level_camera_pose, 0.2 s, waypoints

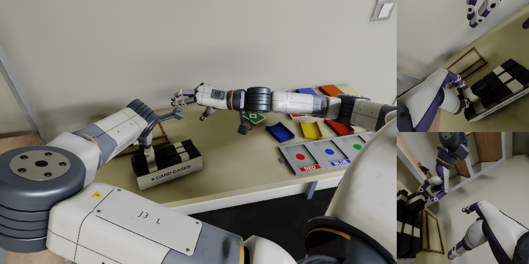R -47 479 705, -65 65 40, -73 -67 -11, 96, tips 15 -12 123, 23 102 126, 6 106 125, -10 40 66, -21 39 59. L -182 550 597, -4 100 1, 40 2 -92, 17, tips 15 -31 124, 24 -63 125, 6 -63 125, -10 -42 56, -22 -42 51. Base. Camera 671, -2 63 78, 100 3 0
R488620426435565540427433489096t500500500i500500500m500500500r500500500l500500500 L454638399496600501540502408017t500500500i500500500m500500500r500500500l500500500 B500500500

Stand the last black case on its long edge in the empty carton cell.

Ri500504498r500500499 L454639399497600501540502408002t501488497i499506498m500507498r500499500l501501501
